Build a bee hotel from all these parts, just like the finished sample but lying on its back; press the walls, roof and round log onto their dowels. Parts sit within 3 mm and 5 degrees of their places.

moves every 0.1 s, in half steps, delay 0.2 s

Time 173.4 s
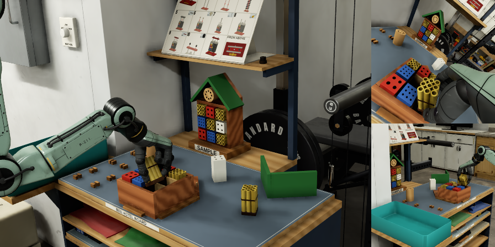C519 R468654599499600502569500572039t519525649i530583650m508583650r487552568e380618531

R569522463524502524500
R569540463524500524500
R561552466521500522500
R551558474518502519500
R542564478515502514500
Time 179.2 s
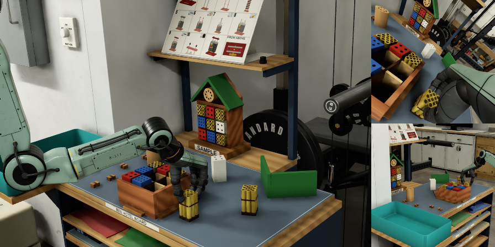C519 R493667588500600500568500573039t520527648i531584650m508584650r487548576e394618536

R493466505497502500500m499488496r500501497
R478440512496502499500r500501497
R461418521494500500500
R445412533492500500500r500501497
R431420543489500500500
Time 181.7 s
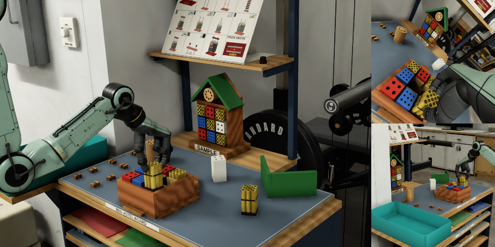C519 R467648603500599490569507572039t520527648i531584650m508584650r487551567e385618535

R501512487511500500500
R500526476521500501500
R499542480517500499500
R500554492
R500550500
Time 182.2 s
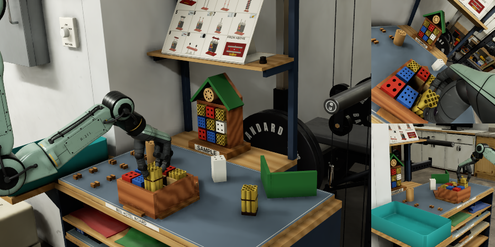C519 R467652600500600499569500572039t520527648i531584650m508584650r487551567e381618531

R501536501500500500500
R499518499
R499504499
hold
hold
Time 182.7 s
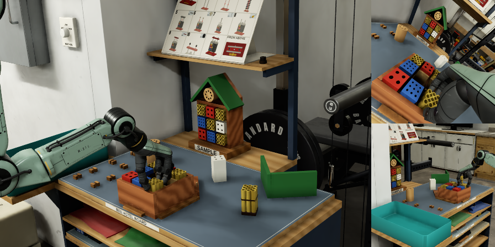C519 R467662600500600501569499572039t520527648i531584650m508584650r487551567e377618529

Rt501512498i499494499m500494498
R499500499t500501500i500500501m500499500
Rt500499500i500501500m500501500
R500498500
R500496500t500499500i500500499m500501500
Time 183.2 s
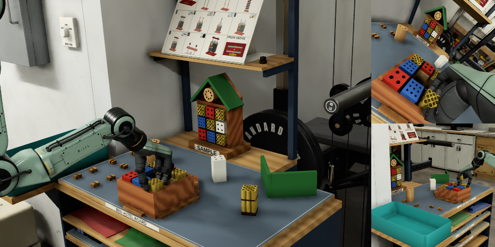C519 R467662600500600501569499572041t520526649i531586650m508585650r487551567e377618529

R501494501i500501500
R506482505500502500500t500496500i500505500m500505500r500500501
R516470515501506501500t500491500i500509500m500509500r500498506
R543474542503516503500t500491500i500509500m500509500
R569484569504524504500t500495500i500505500r500499506
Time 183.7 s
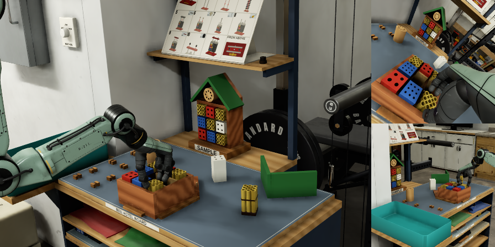C519 R468659601500600501570499571048t519522649i531589650m508589650r487551568e378618530

R586494587506530505500t500499500r500499507
R592500592506534505500r500499506
R593502594507534504500
R592504590509532502500r500500502
R586504584508532500500
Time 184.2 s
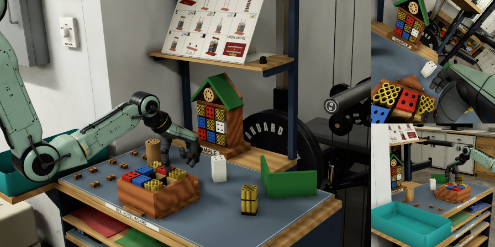C519 R488656622495600506586501551062t519516649i531596650m508597650r487548578e398616545

R578504580508530500500
R572504572508526500500
R565506565506524500500
R558510556504522498500
R541512541504516498500
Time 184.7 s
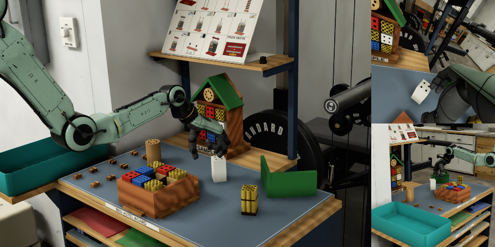C519 R511658645495599514597501525062t519516649i531596650m508597650r487548580e420606565

R525514526504510498500
R512510511
hold
hold
hold
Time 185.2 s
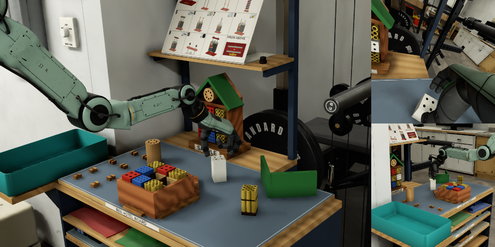C519 R519661653497599517599501515062t519516649i531596650m508597650r487548580e429596576

R499518499t500502500i500498500m500497500
R497534497t500505500i500495500m500494500
R499530499t500505500
R500518500t500505500i500495500m500494500
Rt500504500i500495500m500494500
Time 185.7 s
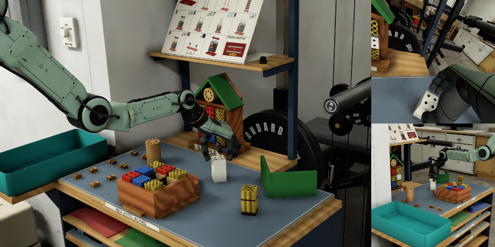C519 R519665653497599517599500515055t519519649i531592650m508592650r487548580e429596576

Rt500504500i500495500m500494500
Rt500504500i500495500m500494500
Rt500504500i500495500m500494500
Rt500499500i500495500m500499499
Rt500505499i500499499m500497498
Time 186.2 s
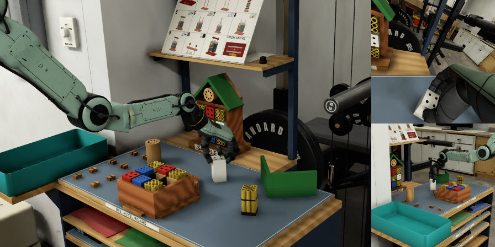C519 R519667653497599517599500515042t520524649i531585650m508584651r487548580e429596576

Rt501514498i499496499m500494498r500500497
Rt502524495i499492498m499490497r500500496
Rt502524495i499490498m499489497
R500500500t501523494i499488497m499487496r500500496
R500498500499502499500
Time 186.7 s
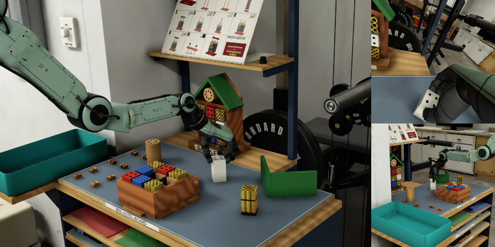C519 R519667653497599517599500515039t520526649i531584650m508584650r487548577e429596576

R497486497r500500497
R493472493500504500500r500501497
R482458481501512501500
R470448467503518503500r500501497
R459446456503524503500
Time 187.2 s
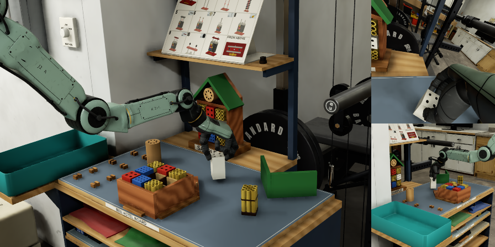C519 R518662651498599517599500511039t520526648i531584650m508583650r487549572e428597575

R448452447503530506500r500501497
R441456440503534506500
R439454436503536506500
R436454433504538504500r500501499
R433458431504538504500
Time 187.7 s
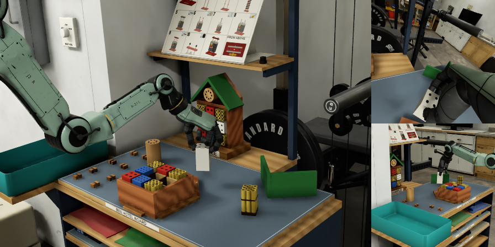C519 R504648637501598521599503484039t520526648i531584650m508583650r487550568e416607566

R430468428503540506500
R430480425504542504500
R430492428504540504500
R436502433504538504500
R447508446503532503500
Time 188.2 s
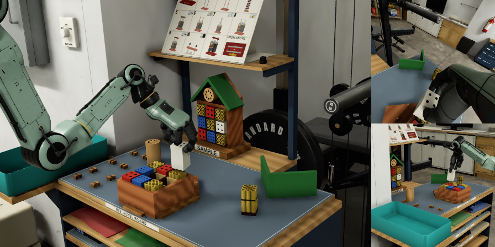C519 R486639618508596526585507448039t520526648i531584650m508583650r487551567e402614555

R466512463503520503500
R482510481500510503500
R493506493
hold
hold
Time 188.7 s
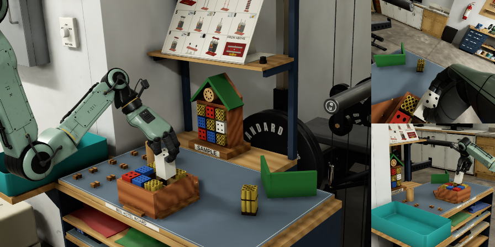C519 R476641607512596527572510432039t520526648i531584650m508583650r487551567e394617547

hold
R500516500
R501530499499498501500
R501522493
R501506487
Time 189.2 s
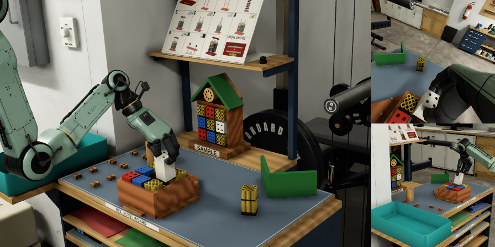C519 R475644607511596526573510432039t520526648i531584650m508583650r487551567e394617547

R500502489
hold
R500508503496500499500
R500512506492500500500
R500508506
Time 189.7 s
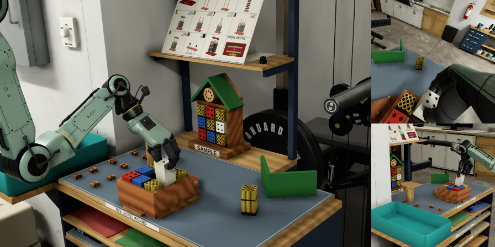C519 R476646605511596526573510432039t520526648i531583650m508583650r487551567e393617545

hold
hold
hold
R501510514487500499500
R500524527477500498500
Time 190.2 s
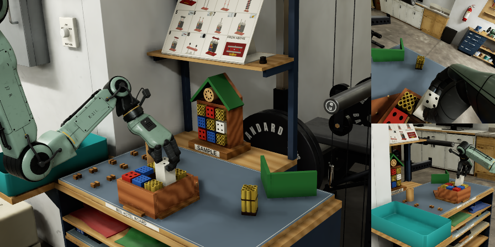C519 R476648606510597523573508432039t520526648i531583649m508583650r487551567e393617546

R499542521484500499500
R499554507
R498548496500500500500
R498534496
R500518500
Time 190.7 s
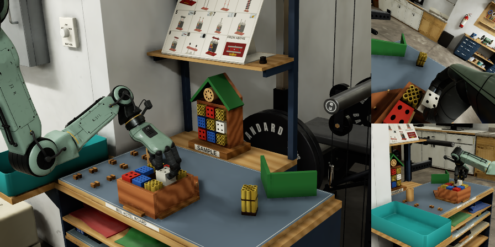C519 R475658609511599512573500432039t519526648i531583649m508583650r487551567e395616551

hold
hold
Rt501518496i499492498m500491497
R500500500t500506499i500497499m500497499
R500498500t500499500i500501500m500501500
hold
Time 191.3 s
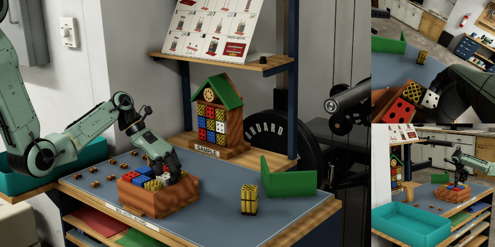C519 R475661609511599512573500431039t519525648i531583649m508583650r487551567e395616550

R500496500i500501500m500501500
R500492500t500500499i500501500m500501500
R507482498500498500500t500498500i500503500m500503500
R520472496499496501500t500494500i500507500m500509500r500499504
R550476487497490503500t500492500i500510500m500511500r500497507
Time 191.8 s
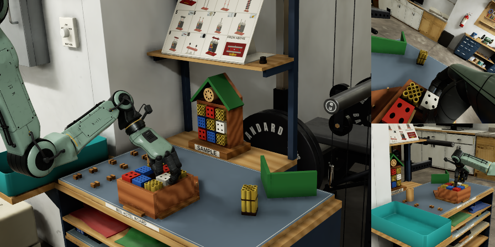C519 R476660609511599512573500432043t519523648i531585650m508585650r487551567e395616550

R583484478496484504500t500495500r500498509
R604496473493478505500r500499507
R612502470493476505500r500500505
R615506470494476503500
R615506470493476502500r500500502
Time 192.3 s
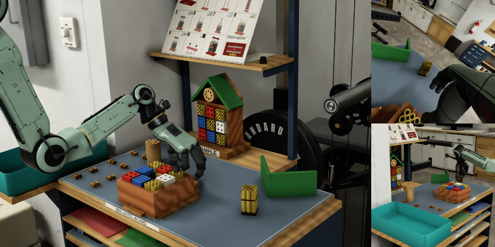C519 R495656604505599509582501443061t519516648i531596650m508596650r487549577e402614553

R612506470492476500500
R611506471492478500500
R604508473494480500500
R591512475494480500500
R563514482496486499500
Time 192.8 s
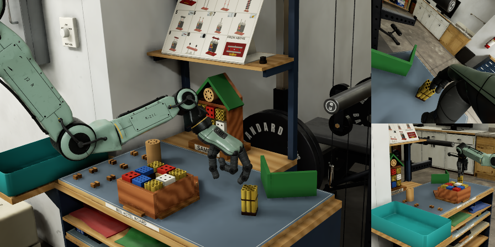C519 R527658595500600502593501463061t519516648i531596650m508596650r487549580e421608557

R536512490499492499500
R515508495
hold
R499500501500500497500
hold
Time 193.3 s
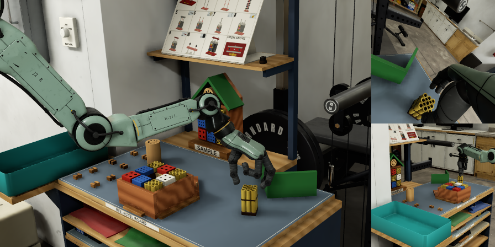C519 R539660591499600500596501472061t519516648i531596650m508596650r487549580e432602557

R500504500t500502500i500498500m500498500
R500518500t500505500i500495500m500495500
R499530499t500505500
R499528499t500504500i500496500m500495500
R500520500t500504500i500496500m500495500
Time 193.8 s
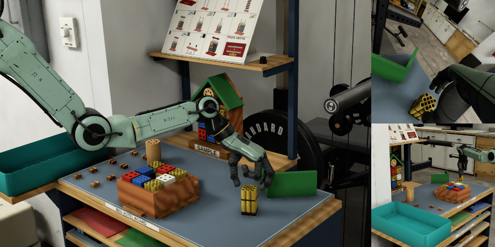C519 R539663592500600500596500472055t519519648i531593650m508593650r487549580e432602557

Ri500496500m500495500
Rt500503500i500496500m500495500
Rt500503500i500496500m500495500
Rt500504500i500496500m500495500
Rt500499500i500496500m501500500
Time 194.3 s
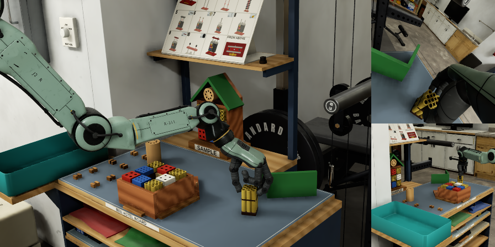C519 R539667591500600500596500472044t519523648i531586650m508586650r487549580e432602557

Rt500501500i500501500m500499499
Rt501510498i500498499m500495498r500500498
Rt502519496i499494498m500491497r500500496
Rt502524495i499490498m500489497
Rt501522495i499490498r500500496
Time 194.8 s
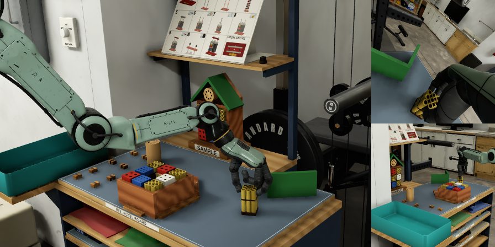C519 R539667592500600500596500472041t520525648i531585649m508584650r487549579e432602557

R500498500i499489498m499488496r500500497
R496484502500498500500r500500497
R487468505500494500500r500501497
R464458513501484501500
R443452521503476503500r500501497
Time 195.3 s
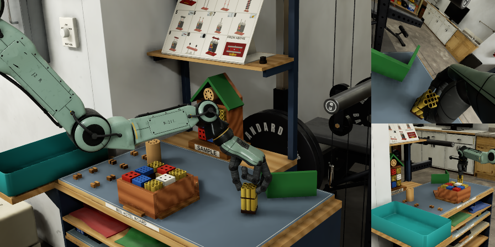C519 R538664592500600500596500473039t520526648i531584649m508584650r487549573e431603557

R425452529504468504500
R411454535504460504500r500501497
R400456538503454506500
R397454541505452507500
R397456541505454507500
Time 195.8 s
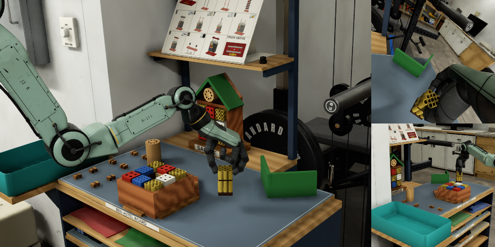C519 R519651599498600502600502502039t520526648i531584649m508584650r487551569e418610552

R397458541503454508500
R397466541502452510500
R393476543502450510500
R396488543502452510500
R404498539502456510500
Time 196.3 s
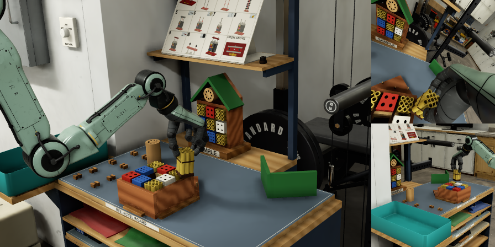C519 R489640611492600502588506546039t520526648i531584649m508584650r487551568e405615547

R426504530502466507500
R453510519502478507500
R476510511500490506500
R493506505500496503500
hold
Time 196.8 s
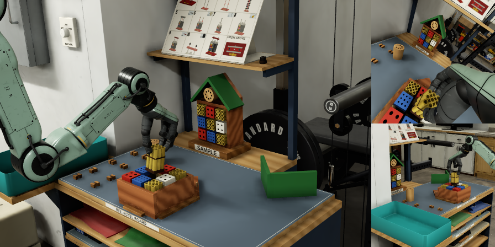C519 R469640619486599499569510571039t520526648i531584649m508584650r487551568e398616545

hold
R500502500501500501500
R499516499503498503500
R500530497503498503500
R507524498
